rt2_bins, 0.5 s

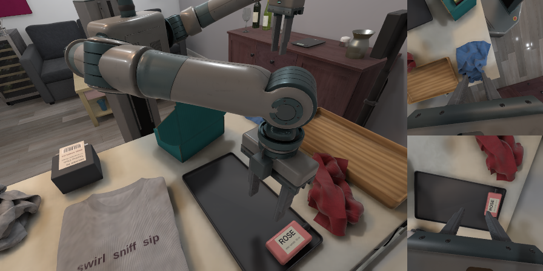R 811 -296 100, -1 1 -100, 94 -34 -1, 64. L 610 224 260, 0 0 -100, -83 55 0, 40. Base. Camera 883 -567 504, -51 59 -62, 79 60 -7

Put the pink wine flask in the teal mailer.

0 130 128 116 128 129 127 128 128 128 128 128 128 128 175 128 128 128
